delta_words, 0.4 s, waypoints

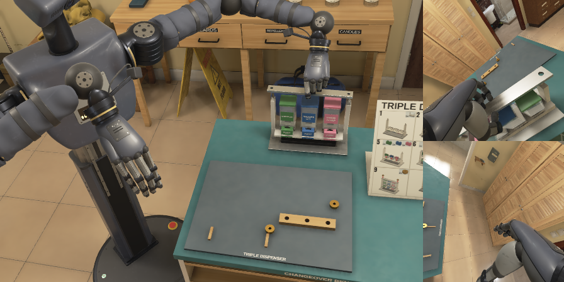R -234 678 625, 0 100 0, 64 0 -77, 96, tips 15 -12 123, 21 106 124, 4 106 125, -13 107 122, -28 104 102. L 213 905 1110, -1 100 2, 27 -2 96, 13, tips 17 -28 106, 17 -67 107, 6 -45 62, -10 -42 56, -22 -42 51. Base. Camera 1123, -8 70 71, 99 12 0

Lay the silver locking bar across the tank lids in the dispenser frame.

R right 0 L right 6 down 7 away 4 ccw 2 close 13t500494498i500506498m500501501r500500500l501500500 B500500500
